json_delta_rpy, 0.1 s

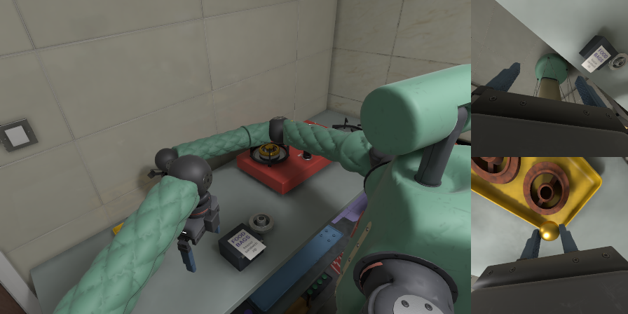R 820 -166 92, 0 0 -100, 37 -93 0, 38. L 485 147 319, 0 0 -100, 0 -100 0, 110. Base. Camera 193 521 863, 38 -75 -54, -91 -40 -7

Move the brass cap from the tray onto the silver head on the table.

{"right": {"position": {"x": -21.3, "y": -5.8, "z": -0.6}, "rotation": {"roll": 0.0, "pitch": -0.2, "yaw": 1.1}, "grip": 0.00}}
